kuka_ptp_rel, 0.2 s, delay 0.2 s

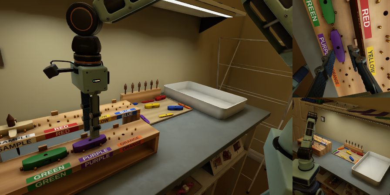R joints -8 40 24 82 -18 61 -36, 554 227 151, 1 0 -100, 94 -33 1, 36. Torso joints 385. Base. Camera 224 499 409, 46 -81 -36, -85 -52 7

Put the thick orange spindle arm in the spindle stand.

PTP_REL {A1 5.88, A2 0.48, A3 1.11, A4 -2.19, A5 -0.28, A6 2.23, A7 -12.16}
